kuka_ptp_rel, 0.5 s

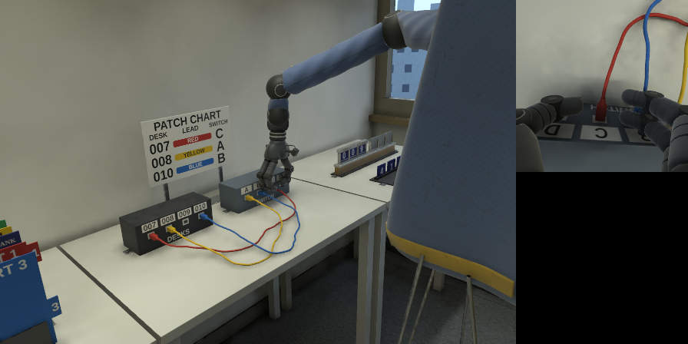R joints 96 39 -117 90 -63 7 46, 827 -273 60, 0 8 -100, -9 99 8, 48, tips 0 -36 160, 15 34 163, -15 35 163. Torso joints 702. Base. Camera -127 712 565, 69 -65 -31, -69 -72 -5

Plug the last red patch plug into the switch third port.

PTP_REL {A1 8.62, A2 2.56, A3 1.37, A4 8.92, A5 -7.70, A6 2.22, A7 7.77}
GRIP(53.5)
